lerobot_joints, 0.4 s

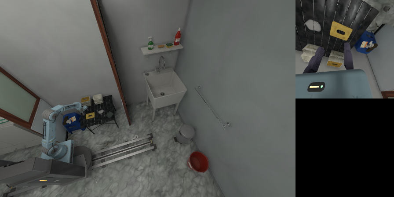R joints 41 34 8 103 -19 51 -79, 474 -293 689, 0 0 -100, -58 81 0, 56. Torso joints 262. Base. Camera -524 -911 2057, 57 -18 -80, -30 -95 0
{"j1.pos": 40.7, "j2.pos": 33.8, "j3.pos": 7.6, "j4.pos": 102.9, "j5.pos": -19.4, "j6.pos": 50.7, "j7.pos": -78.8, "grip.pos": 77, "t1.pos": 261.9, "forward.pos": 0.0, "left.pos": 0.0, "turn_left.pos": 0.0}

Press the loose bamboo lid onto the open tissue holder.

{"j1.pos": 42.4, "j2.pos": 39.6, "j3.pos": 11.1, "j4.pos": 103.3, "j5.pos": -22.9, "j6.pos": 44.5, "j7.pos": -89.1, "grip.pos": 71, "t1.pos": 261.9, "forward.pos": 0.0, "left.pos": 0.0, "turn_left.pos": 0.0}
